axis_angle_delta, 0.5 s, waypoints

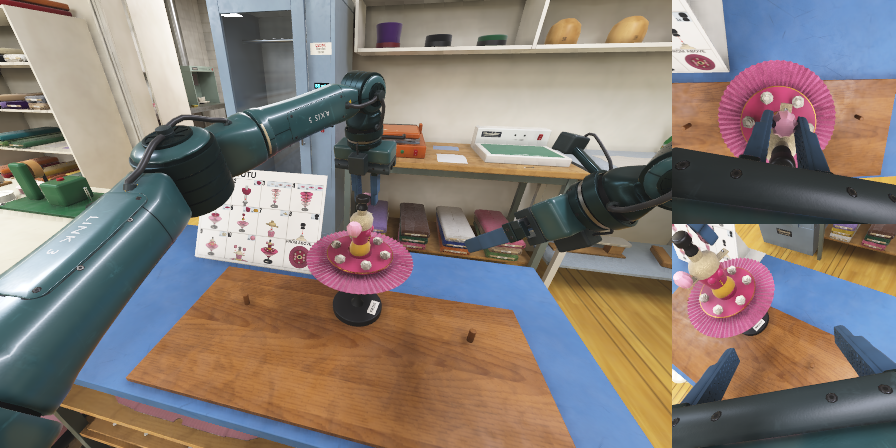R 547 -113 302, 50 50 -71, 71 -71 0, 110. L 639 126 300, 20 -5 -98, -16 -99 1, 26. Base. Camera 115 28 527, 83 26 -48, 30 -95 0

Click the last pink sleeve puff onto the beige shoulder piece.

right position: 0.1 0.0 0.0
left position: 0.7 -0.3 -2.4; rotation: 0.96 -0.25 -0.12 0.1; gripper: 0.0
base: 0.0 0.0 0.0
